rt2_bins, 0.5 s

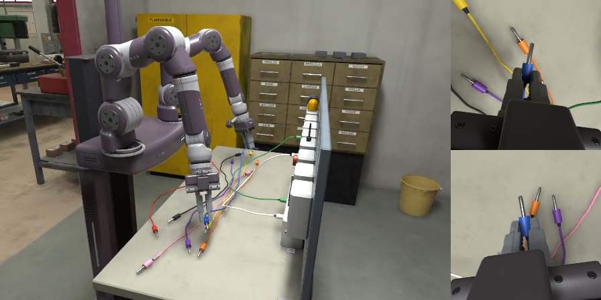R 359 -271 90, 23 -35 -91, -91 -41 -7, 13. L 362 351 95, 33 -3 -94, 74 -61 28, 13. Base. Camera 615 -1034 591, -24 91 -35, 96 27 2

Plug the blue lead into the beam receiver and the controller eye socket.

0 109 169 151 132 123 166 255 103 119 133 132 103 95 255 128 128 128
